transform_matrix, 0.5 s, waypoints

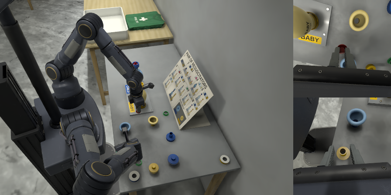R 232 -214 800, 0 68 -73, 100 0 0, 39. L 385 -65 845, 3 0 -100, -9 -100 0, 13. Base. Camera 94 -796 1749, 30 63 -72, 90 -44 -1
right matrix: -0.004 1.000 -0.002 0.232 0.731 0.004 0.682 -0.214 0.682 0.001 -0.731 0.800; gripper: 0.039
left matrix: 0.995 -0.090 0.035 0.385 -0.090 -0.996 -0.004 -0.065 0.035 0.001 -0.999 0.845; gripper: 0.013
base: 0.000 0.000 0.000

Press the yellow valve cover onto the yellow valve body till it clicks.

right matrix: -0.003 1.000 -0.002 0.232 0.732 0.004 0.682 -0.214 0.682 0.001 -0.732 0.800
left matrix: 0.921 -0.370 0.120 0.430 -0.367 -0.929 -0.043 0.010 0.128 -0.004 -0.992 0.970; gripper: 0.000
